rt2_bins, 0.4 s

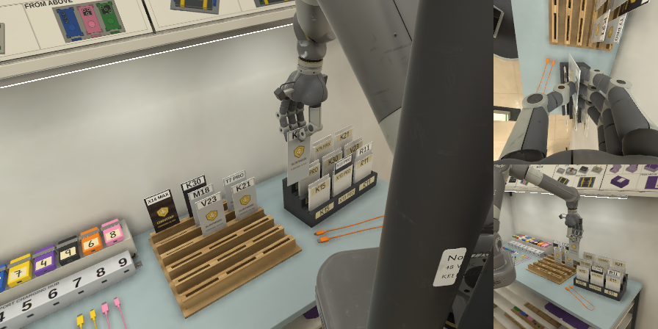R 564 125 341, 10 13 -99, 84 52 15, 0, tips 0 -10 175, 30 9 177, 0 9 177, -30 8 177. Camera -204 263 735, 85 2 -53, -5 -99 -11

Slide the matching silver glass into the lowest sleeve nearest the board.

0 156 80 122 130 129 129 255 128 128 128 128 128 128 128 128 128 128 128 128
